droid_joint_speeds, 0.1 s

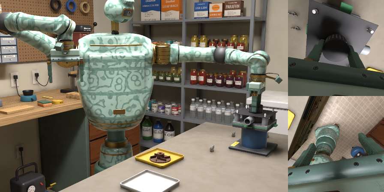R joints 145 54 -123 124 -93 100 -151, 362 -242 332, 0 0 -100, 0 -100 0, 110. L joints 88 78 -85 78 -125 107 11, 430 574 185, -1 0 -100, 71 -70 -1, 58. Torso joints 375. Base. Camera 1687 -214 493, -96 21 -18, 22 98 0

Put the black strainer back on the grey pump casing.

[0.00, 0.00, 0.00, 0.00, 0.00, 0.00, 0.00, 0.00, 0.00, 0.00, 0.00, 0.00, 0.00, 0.00, 0.00, 0.31, 0.000, 0.000, 0.000, 0.00]
